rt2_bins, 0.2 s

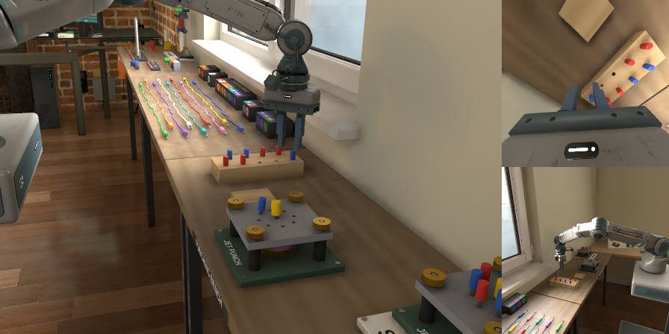R 688 100 93, 0 0 -100, -73 68 0, 28. Base. Camera 327 -883 428, 25 90 -35, 96 -26 2

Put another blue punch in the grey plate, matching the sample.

0 140 151 123 128 128 128 191 128 128 128
